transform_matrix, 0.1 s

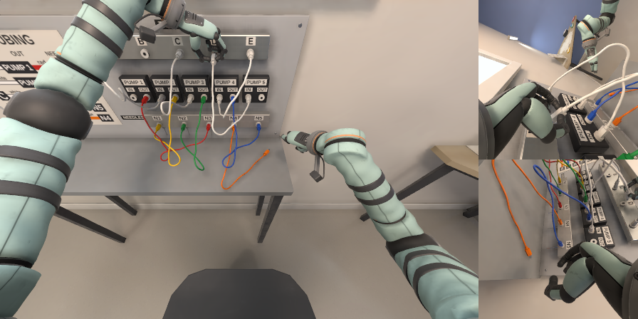R 525 -183 983, 52 -21 -83, 61 77 19, 11, tips 15 23 90, 14 56 92, 5 37 62. L 621 66 1206, 31 -17 -94, 0 98 -18, 4, tips 13 -27 90, 16 -49 92, 6 -38 53. Base. Head 0 43. Camera 140 0 1368, 64 0 -77, 0 -100 0
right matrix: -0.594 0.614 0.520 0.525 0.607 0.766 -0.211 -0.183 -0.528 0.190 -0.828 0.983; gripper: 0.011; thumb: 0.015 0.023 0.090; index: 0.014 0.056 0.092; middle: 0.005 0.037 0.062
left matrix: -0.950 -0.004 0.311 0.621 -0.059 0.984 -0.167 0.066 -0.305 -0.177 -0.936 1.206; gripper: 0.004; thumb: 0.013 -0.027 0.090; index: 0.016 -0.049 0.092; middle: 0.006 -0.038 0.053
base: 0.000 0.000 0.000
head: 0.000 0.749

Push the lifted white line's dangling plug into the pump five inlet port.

right gripper: 0.012; index: 0.014 0.057 0.092
left matrix: -0.951 -0.004 0.310 0.626 -0.059 0.984 -0.167 0.068 -0.305 -0.177 -0.936 1.199; gripper: 0.000; thumb: 0.014 -0.032 0.088; index: 0.017 -0.042 0.088; middle: 0.006 -0.038 0.052
